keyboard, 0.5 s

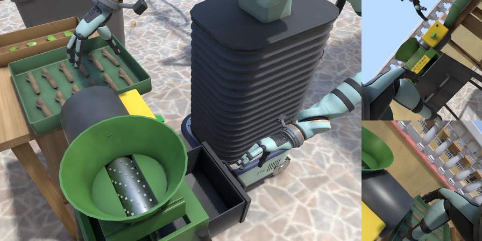R -196 394 573, 0 100 0, -88 0 -48, 81, tips 13 -10 103, 18 89 104, 3 90 105. L 185 663 462, -52 80 -29, 70 60 39, 81, tips 13 10 103, 18 -89 104, 3 -90 105. Camera 1271, -1 73 69, 100 1 0

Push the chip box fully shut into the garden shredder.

L> a15 f31 w4 k4 j6
